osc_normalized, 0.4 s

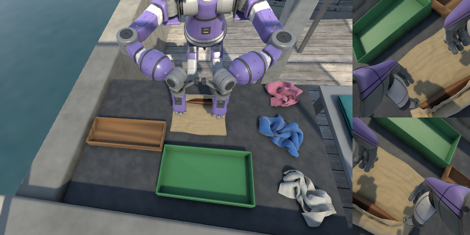R 498 -114 873, -57 5 -82, 82 -8 -57, 39, tips 14 20 124, 21 74 125, 4 74 125, -13 75 122. L 513 46 873, -57 5 -82, -82 8 57, 40, tips 15 -20 124, 21 -74 125, 4 -75 125, -13 -75 122. Base. Camera 1049 -38 1647, -52 -12 -85, -7 99 -11

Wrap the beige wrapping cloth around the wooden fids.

[-0.025, 0.020, 0.011, 0.002, -0.029, 0.000, 0.14, 0.005, -0.015, 0.000, 0.000, 0.006, 0.000, 0.000, 0.006, 0.000, 0.000, 0.006, 0.000, -0.022, -0.008, 0.011, 0.003, -0.029, 0.000, 0.12, -0.001, 0.011, 0.000, 0.000, -0.014, 0.000, 0.000, -0.006, 0.000, 0.000, -0.006, 0.000, 0.000, 0.000, 0.000]
